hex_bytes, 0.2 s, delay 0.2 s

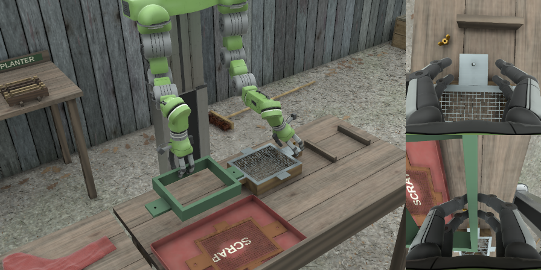R -126 966 1329, 0 100 0, -56 0 83, 8, tips 18 -11 146, 18 13 145, -18 13 146, -18 -11 146. L 327 1074 1629, 40 87 28, 56 0 -83, 80, tips 18 48 146, 18 -48 146, -18 -48 147, -18 48 147. Base. Camera 1150, -3 52 85, 100 5 0

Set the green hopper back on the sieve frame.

756827816800800800FFF8008008008008008008008008008008008008328047DF7F87857FB5CE8008008008007EE800800800800800800800800800800
